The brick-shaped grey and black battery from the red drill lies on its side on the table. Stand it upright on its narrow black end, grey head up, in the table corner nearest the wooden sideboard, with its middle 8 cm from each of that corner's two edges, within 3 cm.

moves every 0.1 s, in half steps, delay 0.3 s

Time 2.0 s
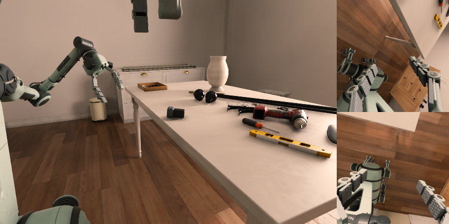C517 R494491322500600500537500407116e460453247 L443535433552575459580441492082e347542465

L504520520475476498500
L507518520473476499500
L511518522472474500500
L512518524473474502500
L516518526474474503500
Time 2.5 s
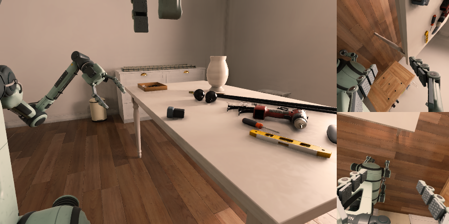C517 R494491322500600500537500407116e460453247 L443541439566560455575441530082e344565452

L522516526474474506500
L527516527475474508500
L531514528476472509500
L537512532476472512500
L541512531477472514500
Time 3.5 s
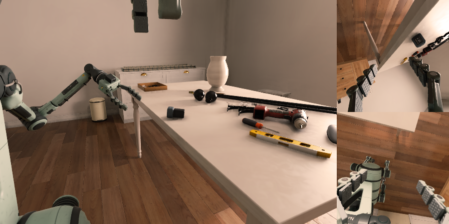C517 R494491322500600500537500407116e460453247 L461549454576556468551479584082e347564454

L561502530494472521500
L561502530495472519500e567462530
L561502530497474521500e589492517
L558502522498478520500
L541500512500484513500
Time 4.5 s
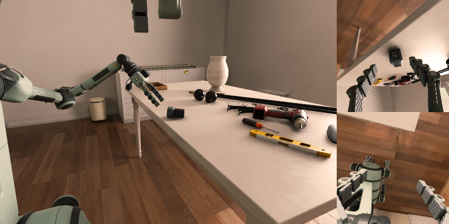C517 R494491322500600500536500407116e460453247 L488552466563577489517500598082e375547467

L515506503501498507500
L531516506503498516500
L538530502505498522500
L536544499504498523500
L531546497503498516500
L527542498502498506460
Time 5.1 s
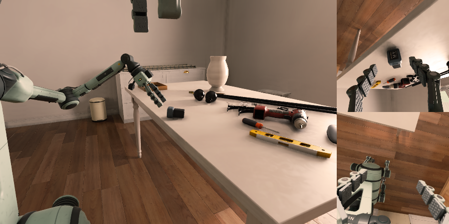C517 R494491322500600500536500407116e460453247 L491553466559580490517500599082e382547467

L517532499502498499460
L512520498500500497460
hold
L500502500500500500460
L500500500500500500460
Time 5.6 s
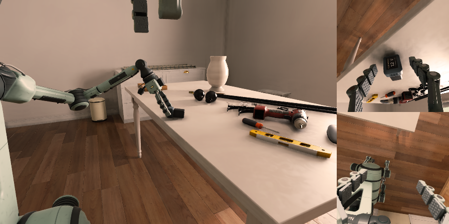C517 R494491322500600500536500407116e460453247 L499565466549587493515500599081e393549464

L500500500500500500460
L500500500500500500460
L500500500500500500490
L500496500500500500490
L503486495500498500490
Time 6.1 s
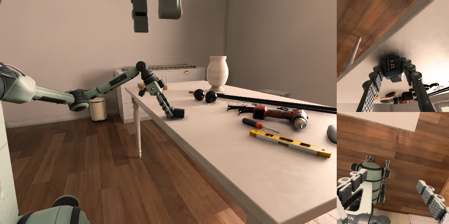C517 R494491322500600500537500407116e460453247 L499565466550586492515500599042e393549464

L505470488497496503500
L509456477491488508500
L516444466483480511500
L521446454480476517500
L523450447478474518500
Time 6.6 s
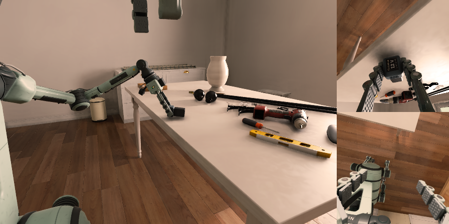C517 R494491322500600500536500407116e460453247 L500561464548587492513502599042e397547464

L527454441479474515500e561466483
L528460440479474515500e551454489
L528466437479474515500e542450491
L530470433479474515500e539452488
L530472433479474515500e540452485
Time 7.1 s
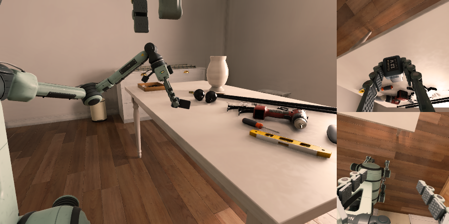C517 R494491322500600500537500407116e460453247 L506548450537592484487521597042e414537459

L530476433477474516500e540462480
L532480432477472516500
L532484432479472515500e547478469
L533486431479474515500e537474472
L533486431479474515500
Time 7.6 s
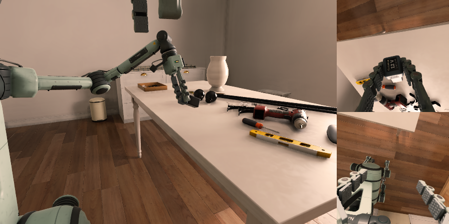C517 R494491322500600500536500407116e460453247 L515541432526593473459536584042e427526454

L530490430479474515500
L532492429479474515500
L532492429477474516500
L532494429477474516500
L533498431479474515500
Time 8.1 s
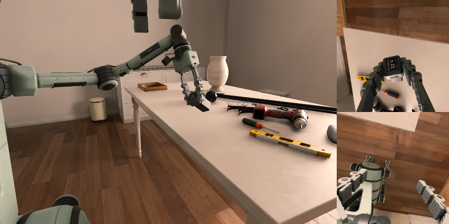C517 R494491322500600500536500407116e460453247 L523538413520590461434542562042e437522444

L533498431479474515500
L532500429479474515500
L532502429479474515500
L533504431477472516500
L533504431478472518500
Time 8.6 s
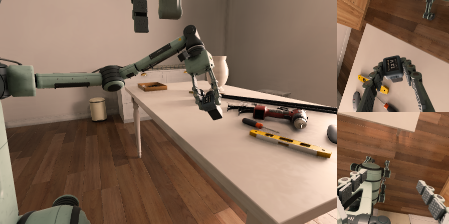C517 R494491322500600500536500407116e460453247 L532537395517584448416540538042e445522435

L533508431480474517500
L533508431479474515500
L533510431479474515500
L532512432479474515500
L532516432479474515500
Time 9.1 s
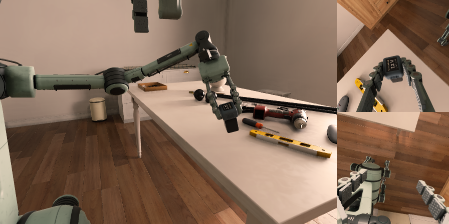C517 R494491322500600500537500407116e460453247 L542539374518574435404528504042e452524422

L533520433477472516500
L533522436477474516500
L528526440480476514500e511530463
L526530447488482510500
L521532456492488506500
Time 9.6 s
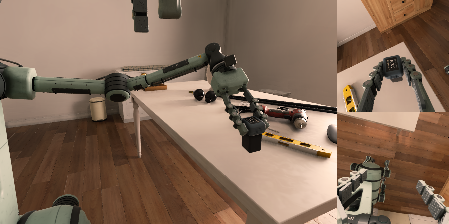C517 R494491322500600500537500407116e460453247 L551543355525563426403510476042e455529411

L514524470
L509518482
hold
hold
hold
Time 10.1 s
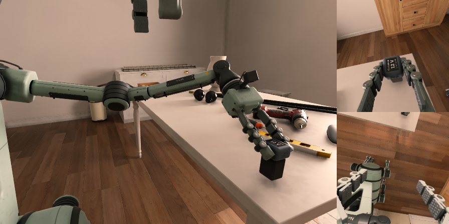C517 R494491322500600500537500407116e460453247 L556550343529558424407500464042e456533404

L500500500
hold
L499504498
L500508500
L500510500
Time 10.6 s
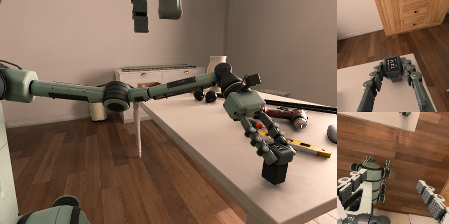C517 R494491322500600500537500407116e460453247 L557552342529558424407500464042e457533403

L500510500498500501500
L498510501
L498510501
L500510500
L500516500
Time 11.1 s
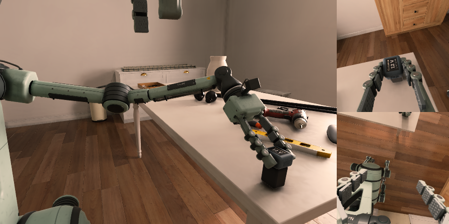C517 R494491322500600500537500407116e460453247 L557554342529558424407500464042e456534403

L500500500500500500500
hold
hold
hold
hold
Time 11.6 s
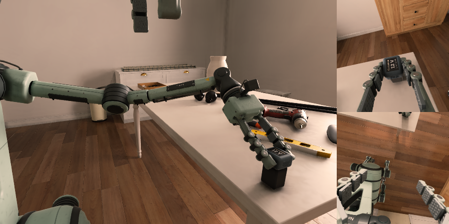C517 R494491322500600500536500407116e460453247 L557554342529558424407500464042e456534403

hold
L500502500501500502524
hold
hold
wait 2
L500498500
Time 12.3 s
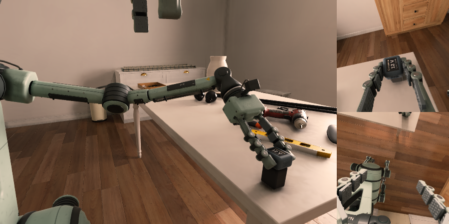C517 R494491322500600500537500407116e460453247 L557555342529558424407500464051e456534403

L500498500500500500540
L498490507500500500540
L494478515500500500540
L489458530500500500534
L483440543
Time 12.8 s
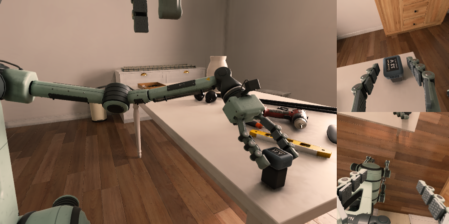C517 R494491322500600500537500407116e460453247 L556554342529558424407500464076e456534403

L480428551
L480428551
L485442541
L489462527
L495482512
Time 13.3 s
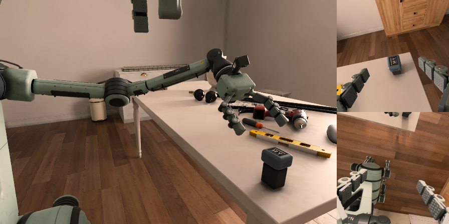C517 R494491322500600500536500407116e460453247 L552538354529559424407500464116e454529413

hold
hold
hold
hold
hold
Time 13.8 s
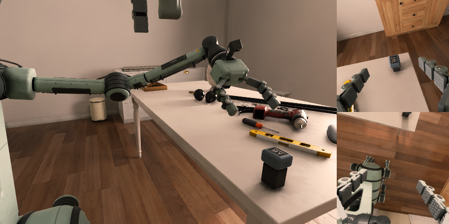C517 R494491322500600500537500407116e460453247 L551533358529559424407500464116e454527416

hold
hold
hold
hold
hold
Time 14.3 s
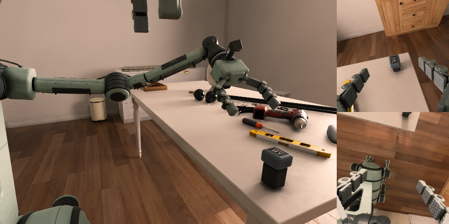C517 R494491322500600500537500407116e460453247 L551533358529558424407500464116e454527416

done
